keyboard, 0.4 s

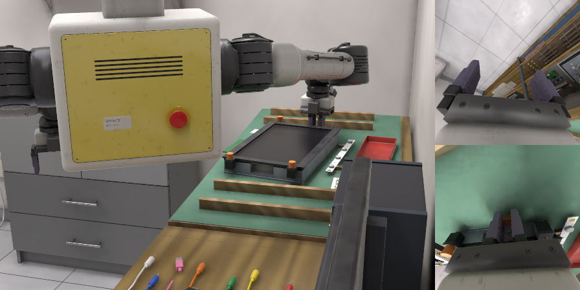R 301 544 1814, 0 100 -1, 90 0 -43, 16. L -446 555 1538, 0 100 0, 98 0 21, 94. Base. Camera 586, -1 31 95, 100 2 0

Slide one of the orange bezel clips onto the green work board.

R> a1 f2 w1 x15
